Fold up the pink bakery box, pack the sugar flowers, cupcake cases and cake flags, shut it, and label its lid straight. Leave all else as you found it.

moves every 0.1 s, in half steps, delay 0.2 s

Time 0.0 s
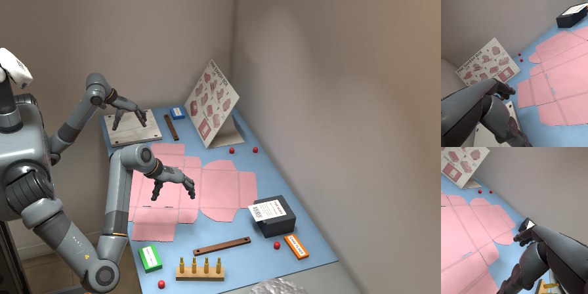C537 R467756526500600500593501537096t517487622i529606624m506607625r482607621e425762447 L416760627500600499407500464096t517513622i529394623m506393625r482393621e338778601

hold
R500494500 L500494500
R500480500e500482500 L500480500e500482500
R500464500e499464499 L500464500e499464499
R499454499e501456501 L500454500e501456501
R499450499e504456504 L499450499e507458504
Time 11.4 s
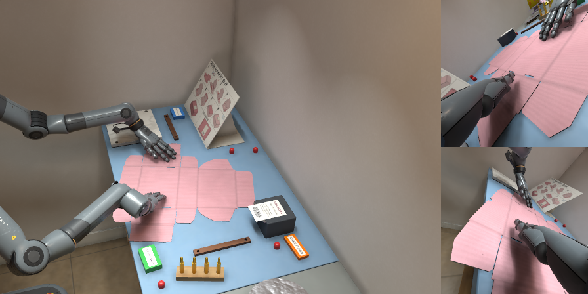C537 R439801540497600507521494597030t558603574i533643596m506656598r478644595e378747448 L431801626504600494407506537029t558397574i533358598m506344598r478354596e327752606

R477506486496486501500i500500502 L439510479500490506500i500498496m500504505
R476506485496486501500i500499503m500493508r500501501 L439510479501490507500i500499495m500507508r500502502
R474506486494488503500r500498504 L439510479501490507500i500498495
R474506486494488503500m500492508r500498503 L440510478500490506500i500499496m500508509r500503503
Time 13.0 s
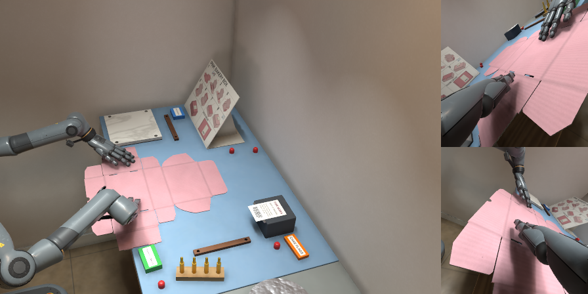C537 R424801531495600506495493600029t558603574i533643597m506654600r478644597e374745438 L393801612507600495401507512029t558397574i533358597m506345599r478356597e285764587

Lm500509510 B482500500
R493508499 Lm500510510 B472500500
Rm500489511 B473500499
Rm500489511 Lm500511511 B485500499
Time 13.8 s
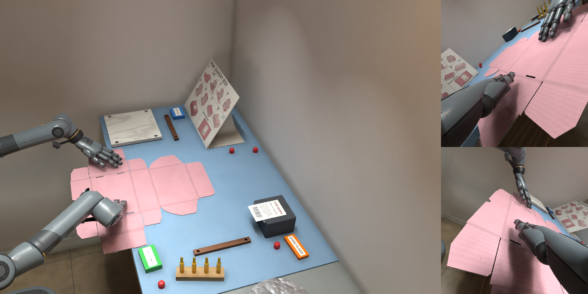C537 R413800528495600506494493600028t558603574i533643597m506652602r478644597e363745435 L382800608507600495401508512027t558397574i533358596m506348602r478358599e275764583

hold
Rm500491509 Lr500499499
hold
Lr500499499
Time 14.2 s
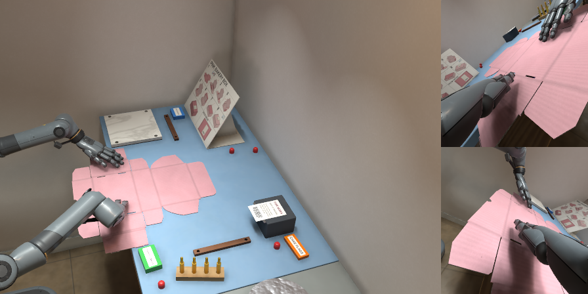C537 R414800528495600506494493600028t558603574i533643597m506653602r478644597e364745434 L383800608508600495401508512027t558397574i533358596m506348602r478357598e275764583

Lm500511512
R503502503500500500500 L503500503500500500500
L506466503500500503500m500511512
Rm500493507 L509426506497498511500
Rm500494506 L526408514487496510500m500501500
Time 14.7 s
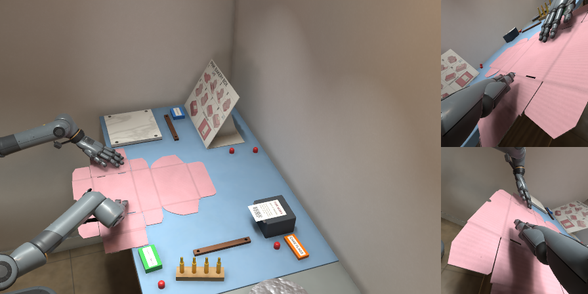C537 R414800528495600508493491599027t558603574i533643597m506651603r478644597e363745434 L383800608510599495401510512026t558397574i533358596m506350605r478356597e274764583

Rm500495505 L547416524479492504500m500493493
Rm500496504 L564436529472490500500m500492492
Rm500497504 L572456532467488496500m500492492
R500512497m500497503 L577468534465486493500m500494494
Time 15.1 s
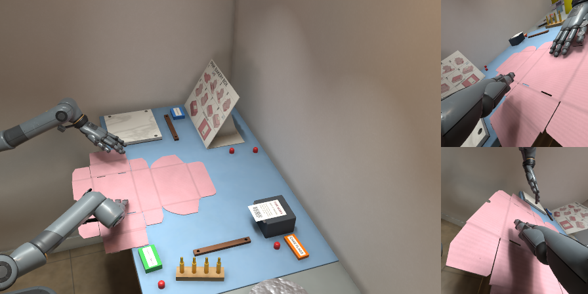C537 R414800528496600508493491599027t558603574i533643597m506650605r478644597e363745434 L388783611505599487401506508023t558397574i533358596m506356611r478356597e284764590

R500518497 L575470532465486493500e579482514
R500518500m500495505 L574472534466488492500
R500514500m500496505 L577472534466488492500
L575474535467486493500m500500499
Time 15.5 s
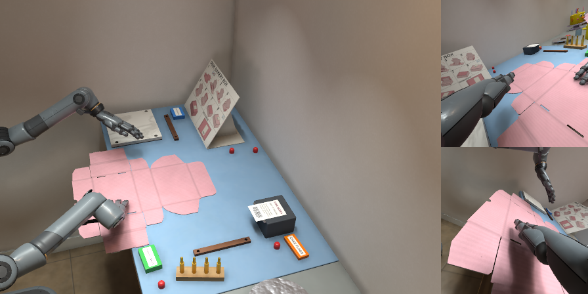C537 R414801528496600509493491599028t558603574i533643597m506653602r478644597e363746434 L405774617510592463401510497028t558397574i533358596m506347602r478356597e303761595

Rm500495506 L575474535466486495500m500501500
Rm500494507 L577474534465486493500
Rm500493507 L575474532466486492500
L575474532467486493500
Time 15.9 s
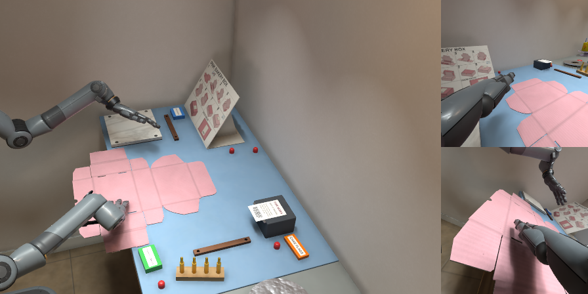C537 R414802528496599510493490599029t558603574i533643597m506654600r478644597e363746434 L422767623518579441402512485028t558397574i533358596m506347602r478356597e318753600

L572476532467486493500m500499500
L548484522479490496500
L518496510493494499500
hold
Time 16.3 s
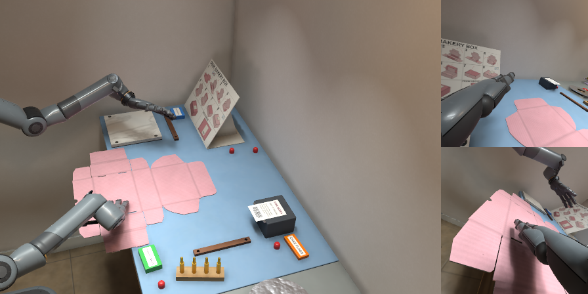C537 R414802528496599510493490599029t558603574i533643597m506654600r478644597e363746434 L440759630529558424405510472028t558397574i533358596m506347601r478356597e334740605

Lm500499499
Rm500493508
hold
Rm500492508 L503504500m500499499
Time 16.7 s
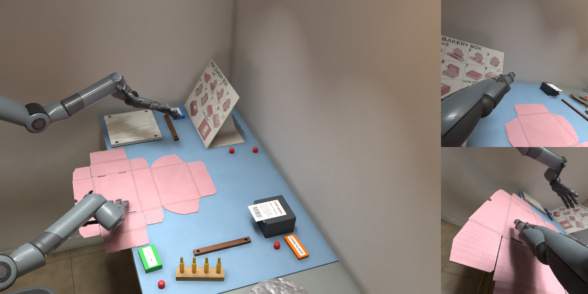C537 R414802528496599510493490599029t558603574i533643597m506654600r478644597e363746434 L440759630530557424405510470028t558397574i533358596m506346601r478356597e334740605

L504506501
Rm500492508
hold
Rm500492509
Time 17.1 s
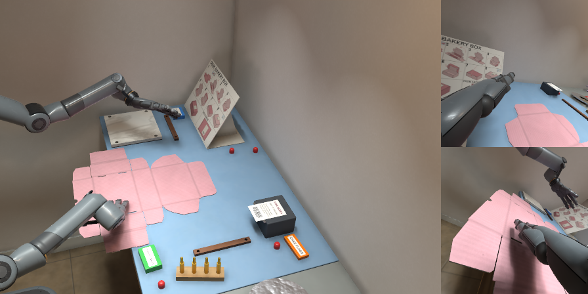C537 R414802528496599510493490599029t558603574i533643597m506654600r478644597e363746434 L441760630531557424405510470029t558397574i533358596m506345600r478356597e334740605

hold
Lt501500500i500500501m500501500
Rm500491509 Lt514512507i499506508m500505506r500500501
Rm500491509 Lt523538524i498515515m500514512r501507508
Lt509568541i497529523m500528518r502518515
Lt471589544i497530520m500539518r502523518
Lt445581528m500529511r503528516
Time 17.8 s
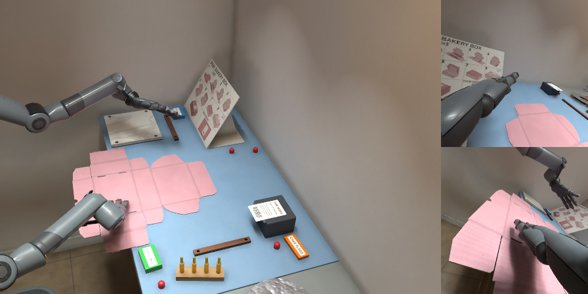C537 R414801529496599510493490599029t558603574i533643597m506653601r478644597e363746434 L441760630531557424405510470034t571408581i533363603m506351607r478357599e334740605

Rm500491509 Lt451553510i499511505m500516505r502520510
Lt468525499m500508501r501513505
Lt485512497r501505502
Lm500503500
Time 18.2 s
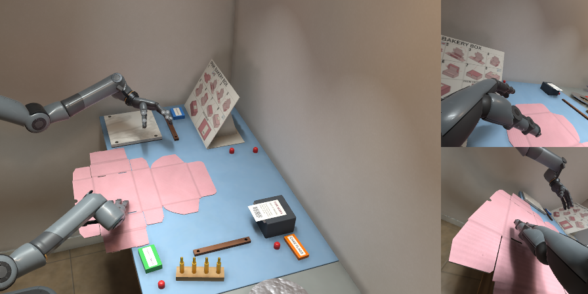C537 R414801529496599510493490599029t558603574i533643597m506653601r478644597e363746434 L441760630531557424405510470094t532501625i529392623m506389624r481388619e334740605

Rm500491510 Lr500501500
hold
R500512497494500497500
R500516497498500484500 L497502506
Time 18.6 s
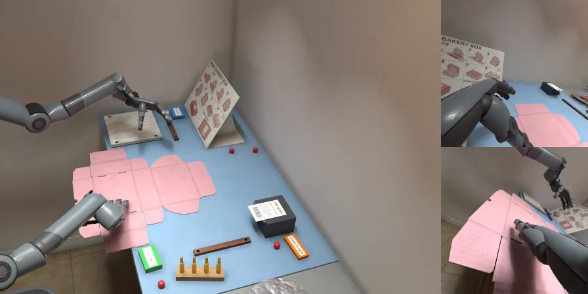C537 R414801529496599510493490599028t558603574i533643597m506653601r478644597e363746434 L441760630531557424405510470096t518513622i529393623m506393625r482393621e334740605

R501522499503500472500m500492509 L494502509500502500500
R504524499504500465500 L497502506
R506524500504502465500i500501499m500491509
R507524501504502465500i500501499m500489511
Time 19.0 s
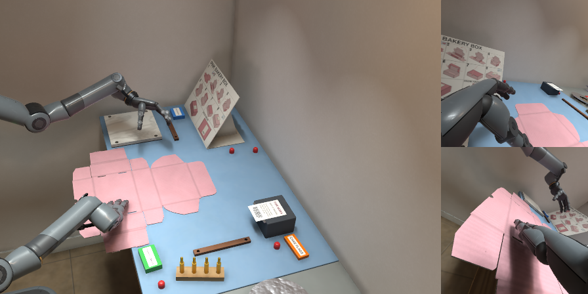C537 R415803529508599514492486599029t558603574i533643596m506654601r478644597e359747432 L440760631530557424405510470096t517513622i529393623m506393625r482393621e334739606

R510524501504500465500
R510522501505500463500i500499501m500491509
R513522501505502463500
R514522503504502465500m500492508
